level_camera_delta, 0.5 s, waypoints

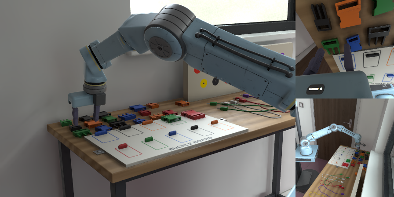R -175 313 1050, -11 98 17, 84 0 54, 55. Base. Camera 1160, -1 24 97, 100 3 0

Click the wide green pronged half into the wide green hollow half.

R484508495497500499499 B500500500
